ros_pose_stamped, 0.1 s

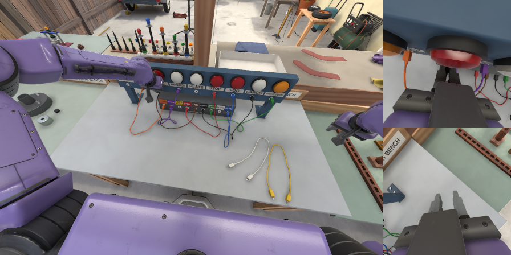R 472 -544 184, 39 -32 -86, -64 -77 0, 29. L 637 246 173, 51 -2 -86, -3 -100 1, 12. Base. Head 7 56. Camera 121 9 624, 55 7 -83, 12 -99 0
right_pose: {position: {x: 0.4717, y: -0.5439, z: 0.1837}, orientation: {x: 0.908, y: -0.329, z: 0.245, w: 0.087}}
right_gripper: {position: 0.0293}
left_pose: {position: {x: 0.6370, y: 0.2464, z: 0.1727}, orientation: {x: 0.964, y: -0.012, z: 0.264, w: 0.006}}
left_gripper: {position: 0.0123}
base: {forward: 0.0000, left: 0.0000, turn_left: 0.000}
head: {pan: 0.123, tilt: 0.979}

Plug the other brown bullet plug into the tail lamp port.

right_pose: {position: {x: 0.4716, y: -0.5439, z: 0.1835}, orientation: {x: 0.908, y: -0.329, z: 0.245, w: 0.087}}
left_pose: {position: {x: 0.6494, y: 0.2465, z: 0.1733}, orientation: {x: 0.963, y: -0.013, z: 0.267, w: 0.004}}
left_gripper: {position: 0.0003}
base: {forward: 0.0002, left: 0.0000, turn_left: -0.001}
